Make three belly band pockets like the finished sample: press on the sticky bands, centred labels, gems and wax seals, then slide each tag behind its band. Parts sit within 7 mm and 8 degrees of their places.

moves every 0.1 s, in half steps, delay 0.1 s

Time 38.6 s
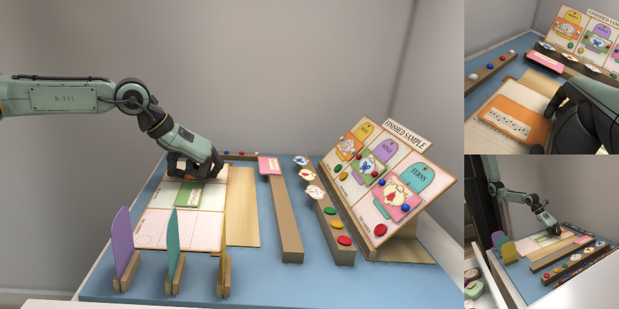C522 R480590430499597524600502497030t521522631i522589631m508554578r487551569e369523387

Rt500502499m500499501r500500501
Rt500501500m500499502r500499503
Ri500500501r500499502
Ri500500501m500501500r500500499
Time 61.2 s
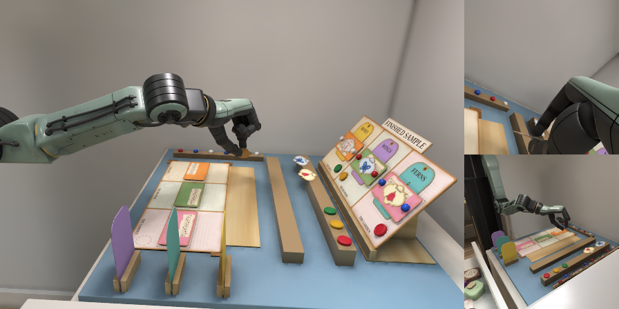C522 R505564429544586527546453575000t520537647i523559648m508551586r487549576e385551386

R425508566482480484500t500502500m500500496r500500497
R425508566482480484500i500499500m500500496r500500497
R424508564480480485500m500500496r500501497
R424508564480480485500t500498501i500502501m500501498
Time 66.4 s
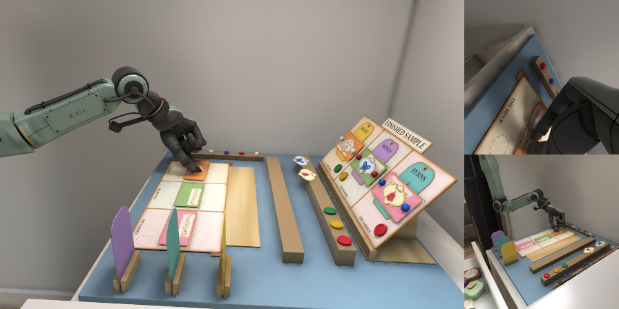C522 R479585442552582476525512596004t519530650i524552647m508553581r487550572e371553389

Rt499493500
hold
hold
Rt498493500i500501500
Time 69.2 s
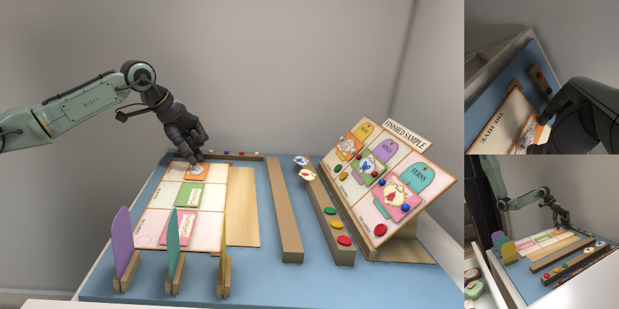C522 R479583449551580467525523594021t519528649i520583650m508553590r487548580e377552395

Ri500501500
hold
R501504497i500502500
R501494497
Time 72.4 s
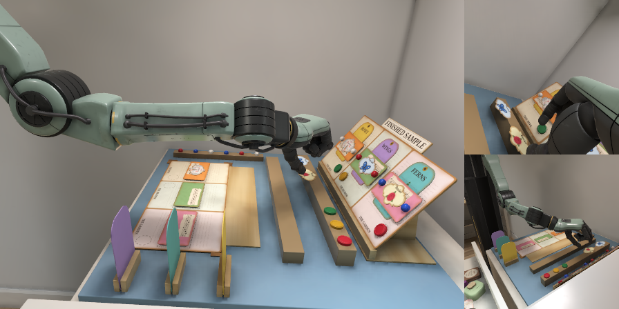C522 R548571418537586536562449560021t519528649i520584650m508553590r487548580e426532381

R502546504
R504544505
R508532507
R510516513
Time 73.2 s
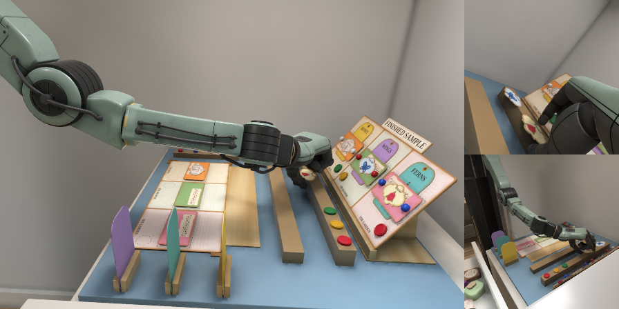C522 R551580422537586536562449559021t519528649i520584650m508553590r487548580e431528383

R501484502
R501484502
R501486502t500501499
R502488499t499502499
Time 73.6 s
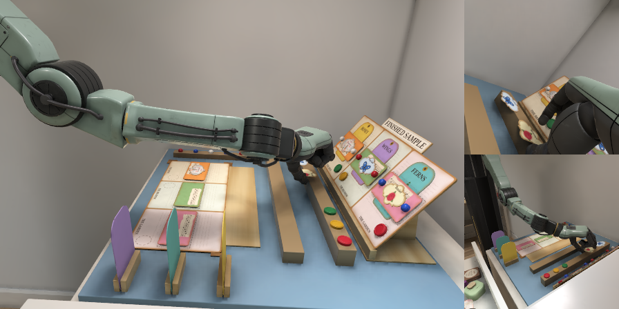C522 R552577422537586535562449559022t520527649i520584650m508553590r487548580e431528383

R500490500
R500490500
R501494502
hold
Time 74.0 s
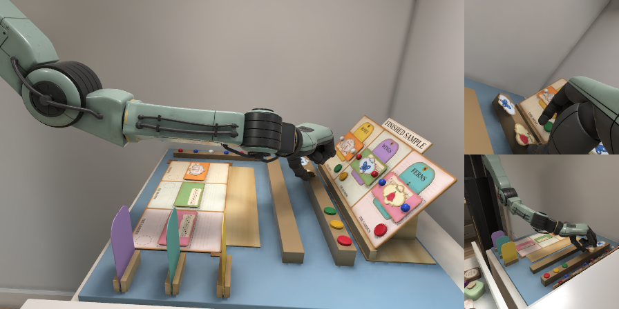C522 R552575422537586536562449559021t519528648i520584650m508553590r487548580e430528383

Rt500502500
hold
R500498500t500500501i500499500
R498494501t500499500i500496500
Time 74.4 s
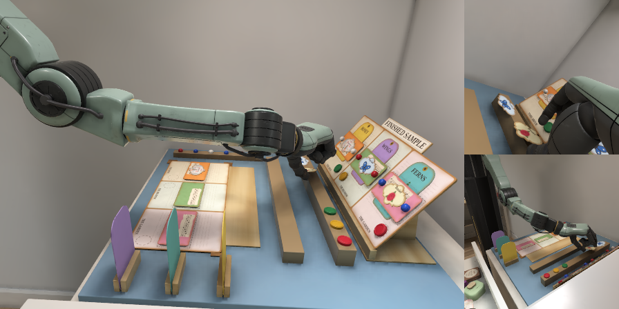C522 R552575422537586536562449559021t519528649i520584650m508553590r487548580e431528383

R497488499
R496486500i500496500
R496484500i500496500
R494482501i500496500
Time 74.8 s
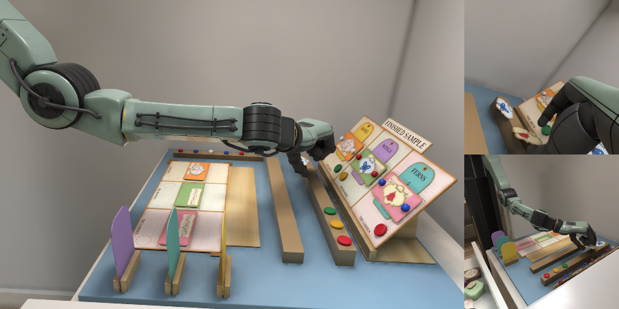C522 R551572422537586536562449559020t519527649i520579650m508553590r487548580e429529383

R492478502i500495500
R491474500i500495500
R486474498i500495500
R467476491i500495500
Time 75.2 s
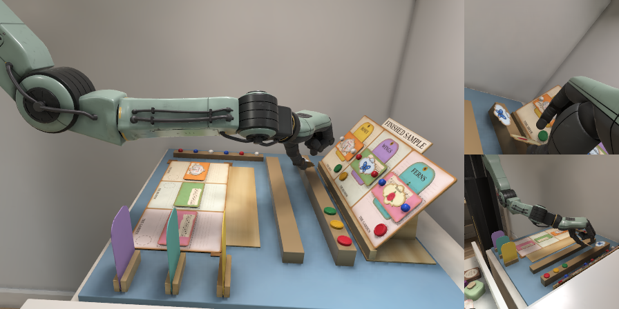C522 R549567422537586535562449559017t519527649i521574650m508553590r487548580e427531383

R448482482i500495500
R428488474i500495500
R417492468i500495500
R412496463i500494500
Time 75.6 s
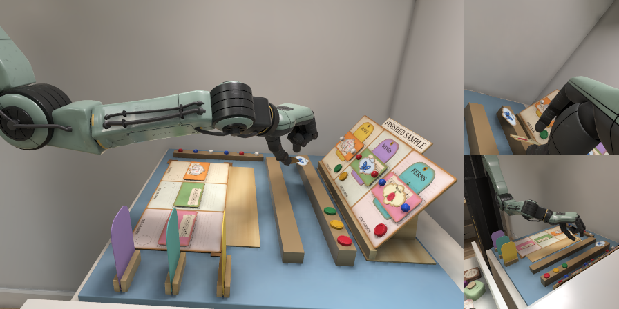C522 R537563418537586535562449559014t519527649i522568650m508553590r487548580e417538382

R412500462500498500500t500502500i500495500
R415502460493492494500t501506499i501497498m500500499r500500499
R414504458483484488500t501509499i501495497m500499496r500500496
R414506456480480485500
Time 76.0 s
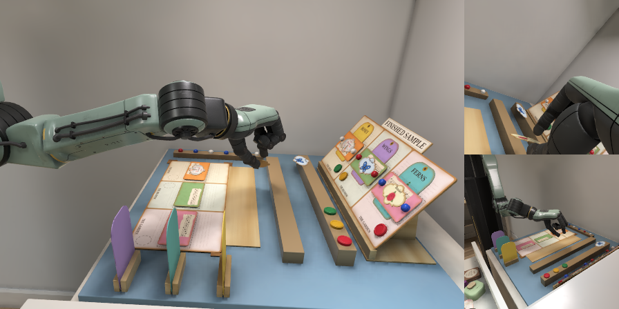C522 R515563408540586532556449566005t520532648i523561649m508553588r487548578e396548380

R415508455480480485500t500506499i500496499m500500496r500500496
R417510455478478486500i500497500m500500496r500500497
R417510455478478486500t500503500m500500496r500500497
R417510455479480483500t500503500i500497500m500500496r500500497
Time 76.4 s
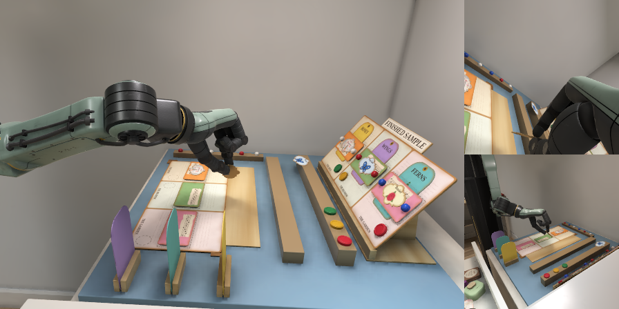C522 R499564398546585526541454579000t520538647i523558648m508552584r487549574e386551379

R415510455479480483500t500503500m500500496r500501497
R415510454478478486500t500504500i501496499m500500496r500501497
R423508457479480488500t500506499i501494498m500500496r500501497
R452506474488488492500t500506499m500501497
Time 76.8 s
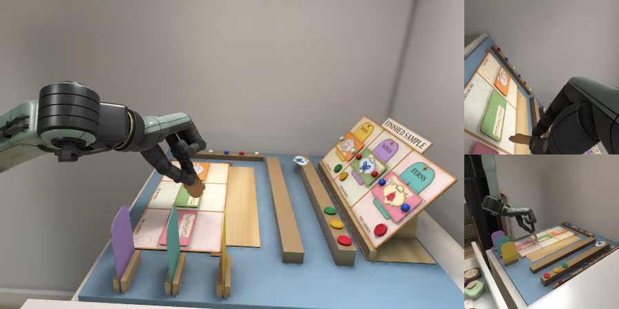C522 R481566388553582520523464590000t520540648i523556649m508552578r487549570e374553381

R485504492495494498500t500506499r499501498
R500502500498498501500m500502499r499502499
Rr500502499
R500502500t500506499r500501499
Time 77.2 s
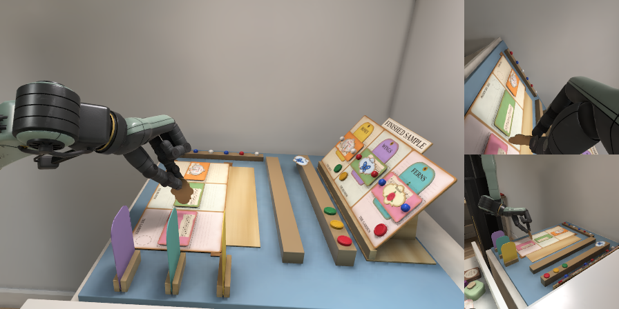C522 R477567386555582518519467592000t520540648i523556649m508554576r486552568e371553381

R501516497497502503500
R502530495493504508500
R501530488488504508500
R501522482485502505500
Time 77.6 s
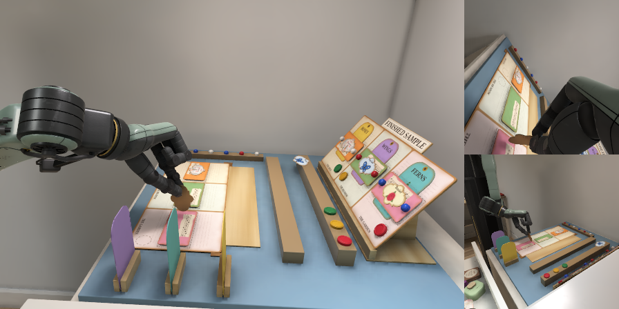C522 R477571385552584514522471593000t520541648i523556649m508554576r486552567e370553382

R499518478483502501500
R499518478480502500500
R498520481480500500500
R500520485480500500500
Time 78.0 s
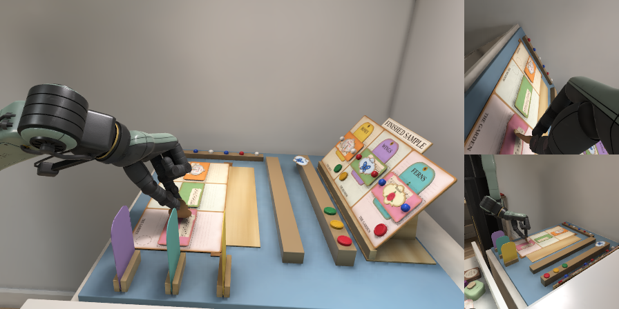C522 R477576379551586501523486596000t520541648i523556649m508554576r486552567e370554382

R500518485483500501500
R500516487485500500500
R499518489485500500500
R499518494485500500500
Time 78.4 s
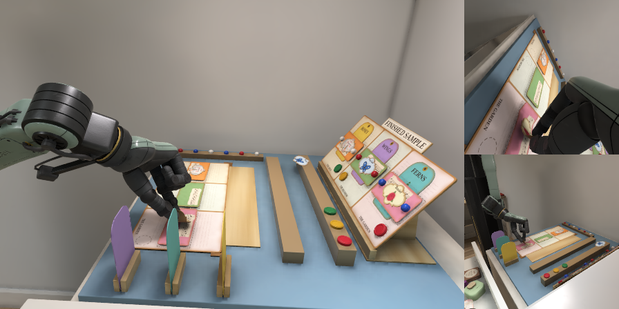C522 R477579376551586491523496597000t520541648i523556649m508554576r486552567e370554382

R500516500487500501500t502506498
R500514504492500502500
R499512503
R498512501
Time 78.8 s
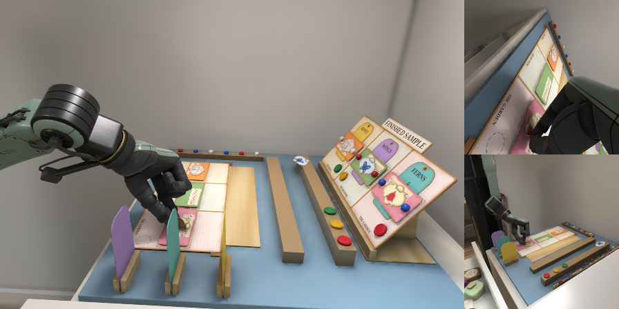C522 R477583376550585485523504597000t520541648i523556649m508554576r486552567e368554383

R498510501
R498512501
hold
hold
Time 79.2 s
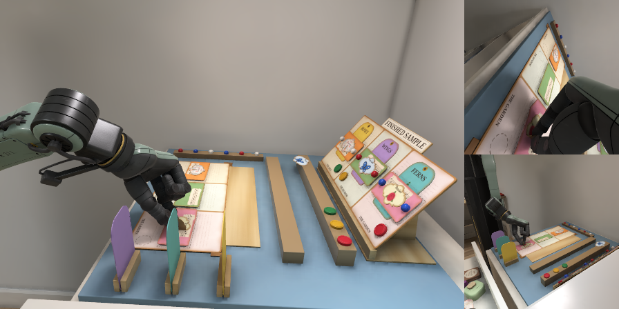C522 R477584376551585484523504597000t518542647i523556649m508554576r486552567e368554383

hold
Rt500495500i500501500
Rt499493501i500501500
Rt499493501i500501500
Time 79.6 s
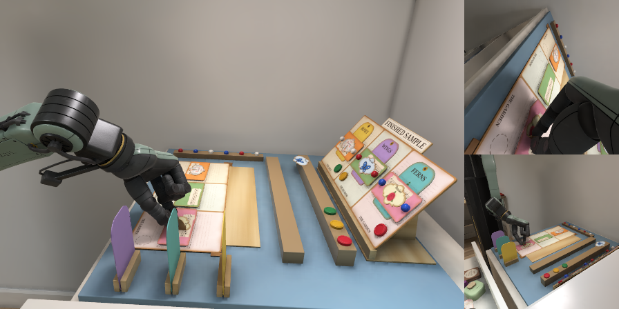C522 R477584376551585485523504597000t518537648i523557648m508554576r486552567e368554383

R502508499t500493501i500499500
Rt500493501
Rt500493501
Rt499493500i500501500
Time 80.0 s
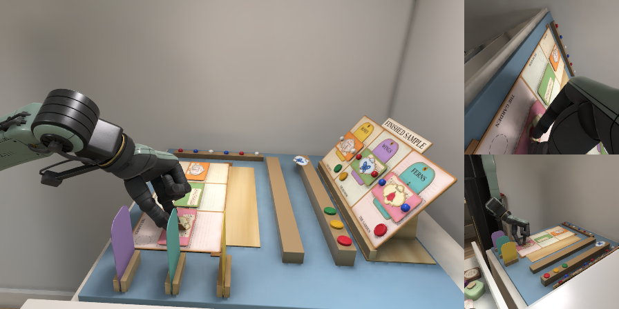C522 R477584376551585485523504597006t518530649i523555648m508554576r486552567e368554383

Rt498493500
Rt497493500i500498499
Rt496493500
Rt495493500
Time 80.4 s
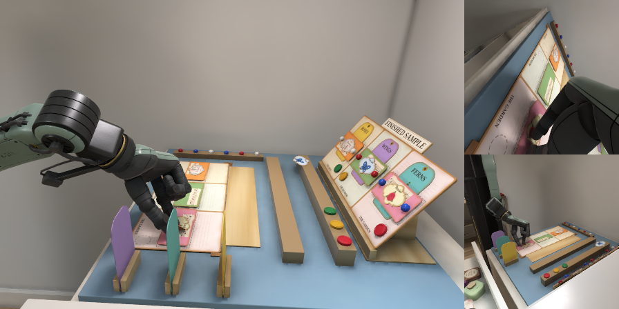C522 R477584377551585485523504597010t519524649i524552647m508554576r486552567e368554383

R500504496498500501500t495493499
hold
Rt498493500
Rt500493500
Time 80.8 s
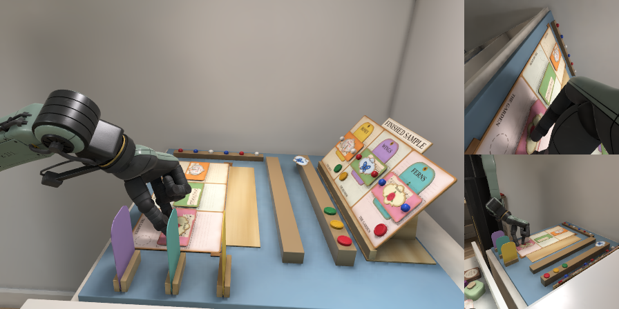C522 R477585376550585484523504597017t514516649i525549646m508554576r486552567e368554383

Rt500492499
Rt500493499i500502501
hold
Rt500499500
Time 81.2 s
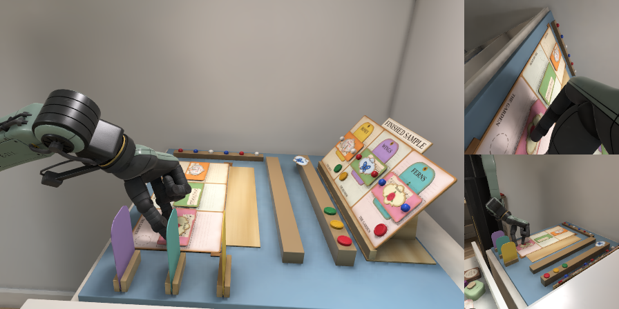C522 R477584376550585484523505597026t514507648i525550646m508554576r486552567e368554383

Rt500499500
Rt501505501i499504502m500499503r500499503
R500502500t506526501i495531504m500499510r500498509
R500498500t506522501i494542502m500499510
R502496504t504514500i494543500m500500507r500499507
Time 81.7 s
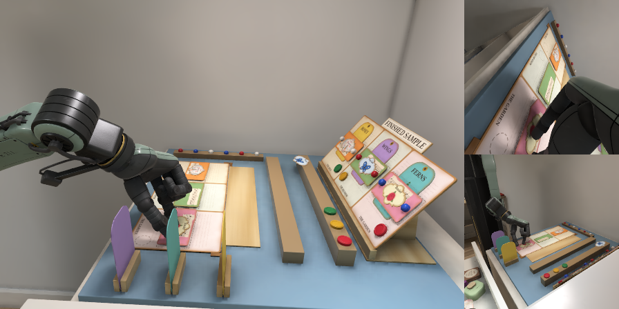C522 R477584376550585484523505597017t517522649i523561649m508553582r486550573e368554383

R502492510i496528497r500499505
R501488513i499504500m500500502
R498488514497500499500i501491502m500499503
R499490516494500501500i501488503
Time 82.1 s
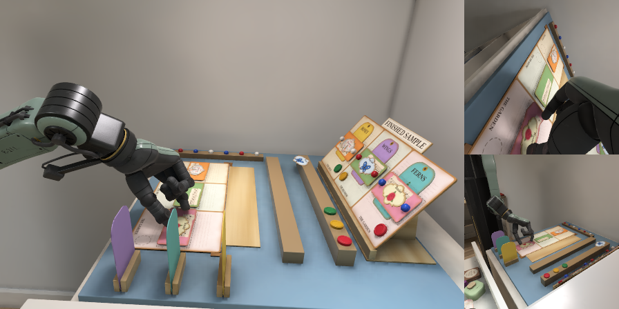C522 R477582378550585484523505597026t519529649i519595648m508553587r486549579e368554384

R499494518491500500500i501492501
R500496520491500500500
R500496520489500501500i500498500
R500500515491500500500
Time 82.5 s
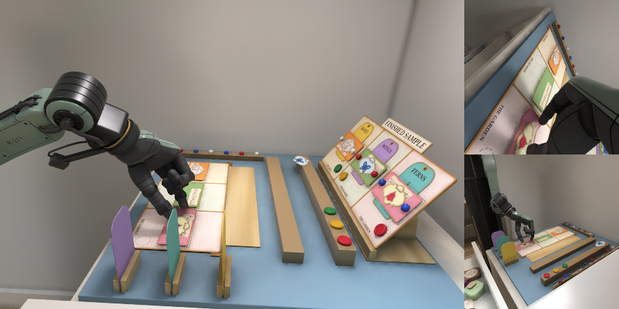C522 R477581382550583477523513596020t519529649i520584650m508552589r486549580e366554384

R500508509
R499512503
R500512500
R500512500
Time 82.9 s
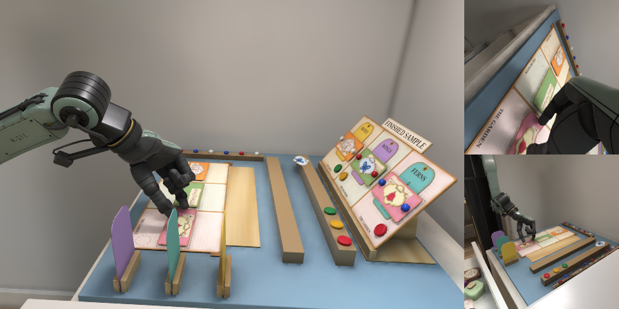C522 R477582383550583476523514596020t519529649i520584650m508552589r486549580e365554385

R500514500
R500510500
hold
R499508498
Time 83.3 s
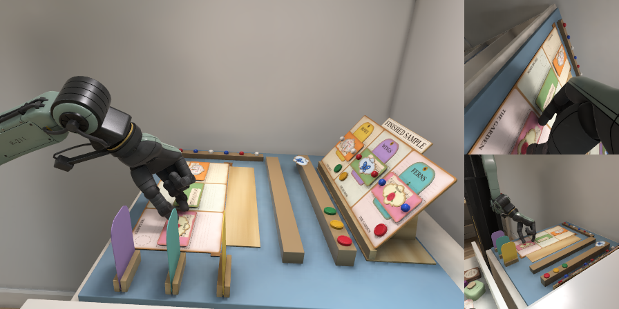C522 R477584383551583476523514596020t519529649i520583650m508552589r486549580e365554385

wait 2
R499500498
R499490498
R504470500
R510452502498500501500
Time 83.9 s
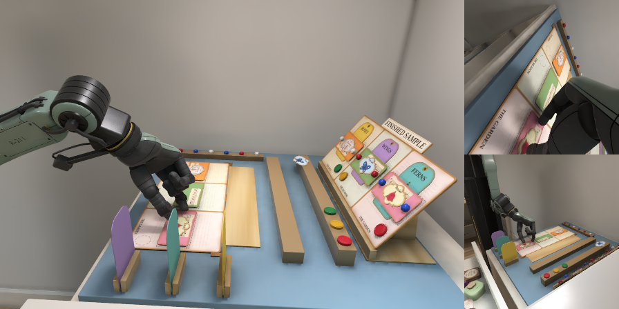C522 R477583383550583476523514596020t519529649i520584650m508552589r486549580e365554385

R525446515
R546446534503500501500
R564460548512504501500
R571480553522512505500
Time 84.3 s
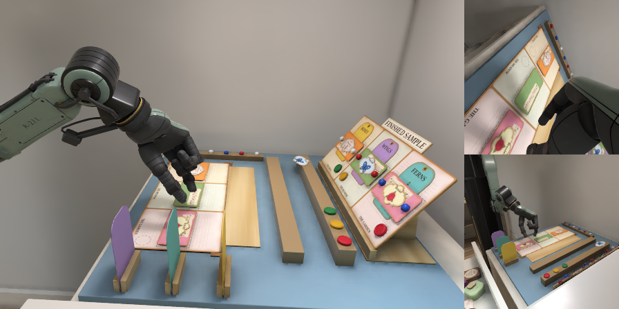C522 R482572387550583476523514596020t519529649i520584650m508552589r486549580e374553383

R574490556529514506500
R577494557533514505500
R578498559535516504500
R578498559536516506500
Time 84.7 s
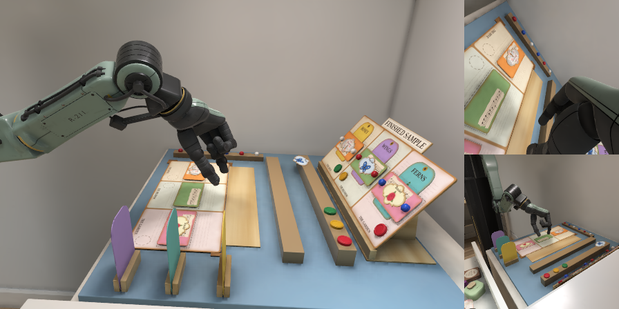C522 R500569401544589490534494594020t519529649i520584650m508552589r486549580e392550383

R577498557535516504500
R577498557533516505500
R577498557533516505500
R577498557535516504500
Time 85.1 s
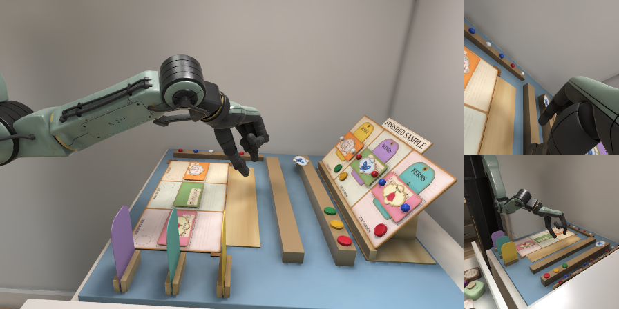C522 R515569413539592506544476586020t519529649i520584650m508552589r486549580e401546384

R577500557535516504500
R575500558533516505500
R574502556532516503500
R574502556532516503500
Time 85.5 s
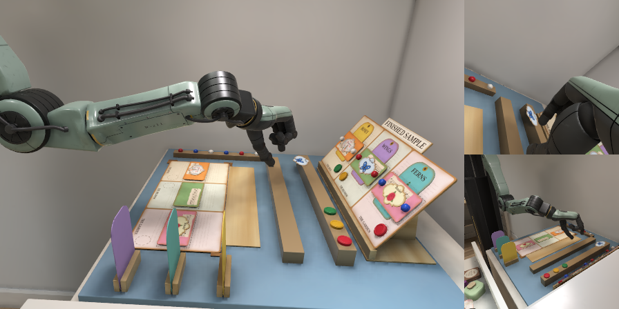C522 R532568427536590524555459572020t519529649i520584650m508552589r486549580e413540386

R567504550523512502500
R558504544511506499500
R538504529
R516502510
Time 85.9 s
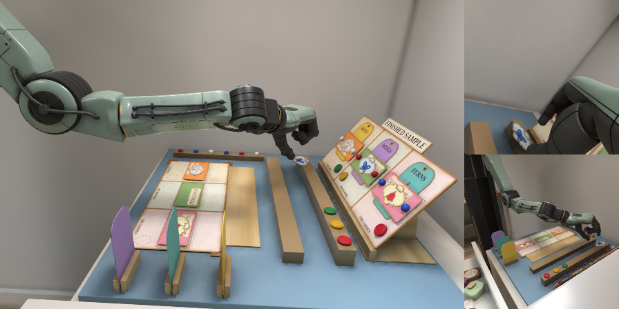C522 R547568439536586536561449560020t519529649i520584650m508552589r486549580e425532390

hold
hold
hold
hold
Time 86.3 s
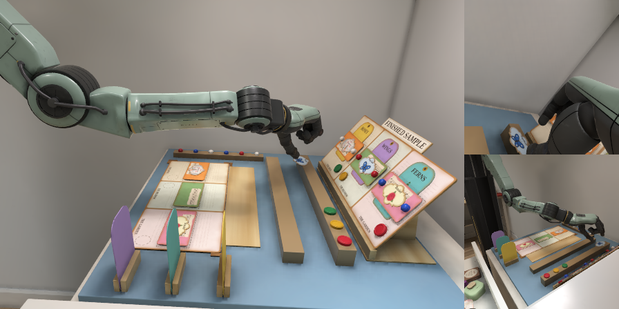C522 R549569441537586536561449560020t519529649i520584650m508552589r486549580e427531391

R501522502
R501542502
R503548501500502500500
R503544501
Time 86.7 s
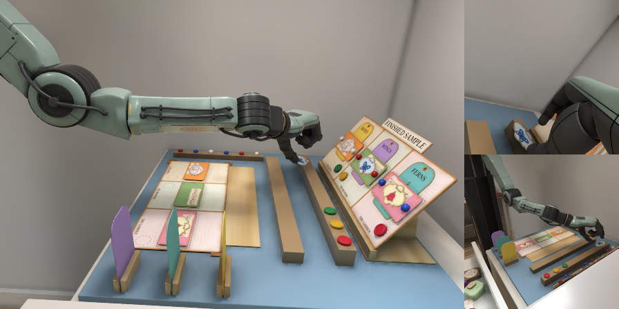C522 R549573441537586536561448560020t519529649i520584650m508552589r486549580e427530391

R507532506
R512518512
R513506514
R512500512
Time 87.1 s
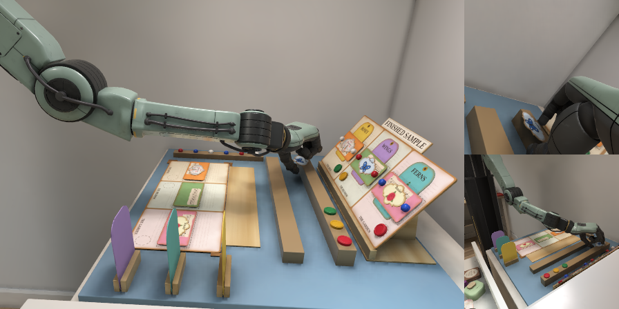C522 R551581443537586536562448559020t519529649i520584650m508552589r486549580e431527393

R508490507
R502486504
R501486502t500500499
R501486502
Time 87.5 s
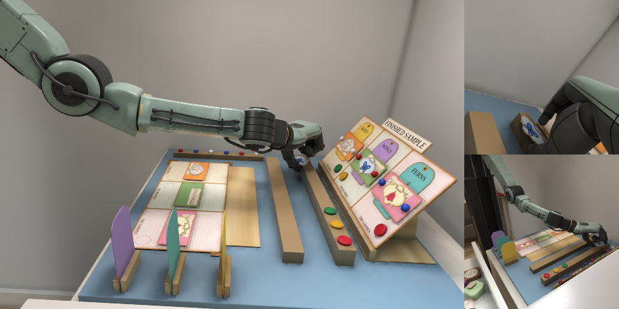C522 R552579444537586536562449559021t520528649i520584650m508552589r486549580e432526393

R502486499
R502488499
R502488499
R501488502
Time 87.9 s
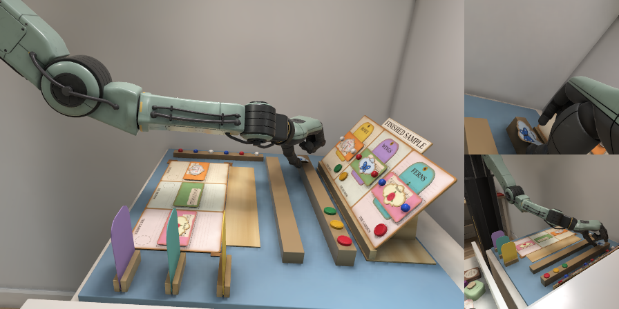C522 R552576444537586536562448559022t520527648i520584650m508552589r486549580e432526393

Rt499502500
hold
hold
hold
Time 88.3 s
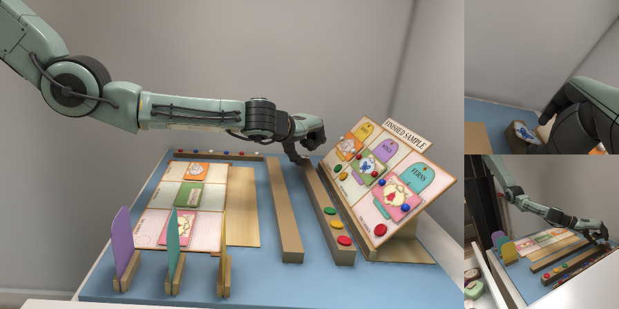C522 R553575444537586535562449559021t519528649i520584650m508552589r486549580e432526393

R500494500i500498500
R497486499t500499500i501495500
R496484500
R494484501t500499500i500495500
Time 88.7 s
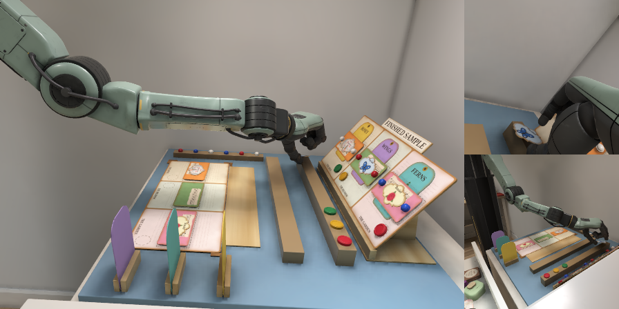C522 R552573444537586536562448559019t519529649i520582650m508552589r486549580e431527393

R494478501i500495500
R491474500i500495500
R489474501i501495500
R484474499i501495500
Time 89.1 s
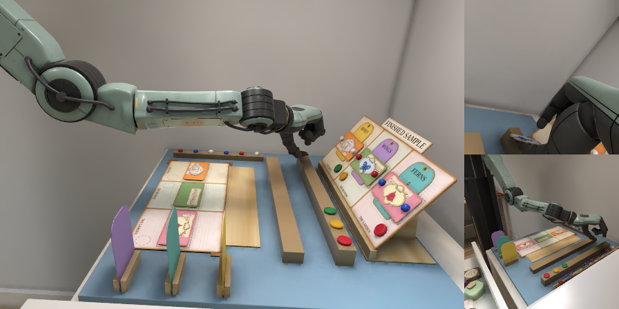C522 R550568444537586535562449559017t519528649i521575650m508552589r486549580e428530393

R461478492i500495500
R437484483i500495500
R419490478i500495500
R409494474i501495500
